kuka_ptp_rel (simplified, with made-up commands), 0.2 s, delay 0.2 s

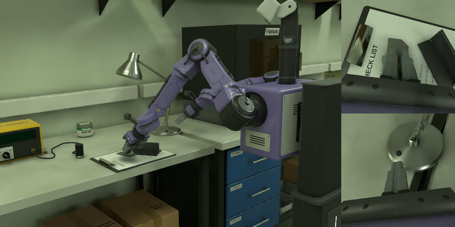R joints 99 22 69 75 60 37 34, 719 -24 83, 68 36 -64, 47 -88 0, 0. L joints 137 -11 -29 119 144 -42 65, 560 391 52, 71 7 -70, 10 -100 0, 10. Torso joints 700. Camera -733 1158 518, 77 -60 -21, -62 -79 -2

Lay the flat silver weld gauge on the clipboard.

R: PTP_REL {A1 0.07, A2 0.13, A3 -0.01, A4 0.24, A5 -0.16, A6 0.02, A7 0.17}
L: PTP_REL {A1 -0.88, A2 0.10, A3 0.17, A4 -0.09, A5 1.42, A6 -0.53, A7 -0.88}
L: GRIP(0.0)
